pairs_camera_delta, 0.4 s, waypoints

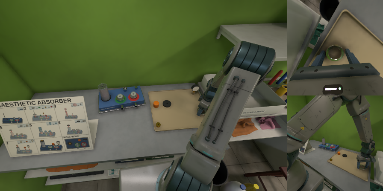R 381 99 867, 0 68 74, -70 52 -48, 68. Base. Camera 723, 0 -68 -73

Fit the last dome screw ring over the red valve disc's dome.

position x=+0 y=+0 z=+0 grip=-48 | base forward=+0 left=+0 turn_left=+0.0
